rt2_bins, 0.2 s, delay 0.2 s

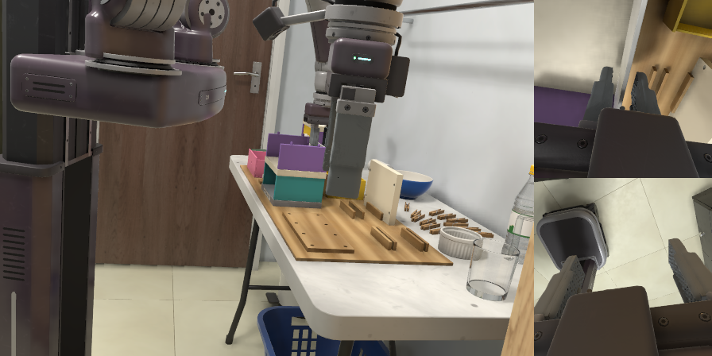R 344 -407 1021, 0 0 -100, 0 -100 0, 94. L 358 463 889, 0 0 -100, 96 27 1, 23. Base. Camera 299 -908 1124, -5 97 -23, 99 8 11

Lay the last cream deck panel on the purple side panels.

0 128 128 128 128 128 128 0 134 125 148 128 128 128 130 128 128 128
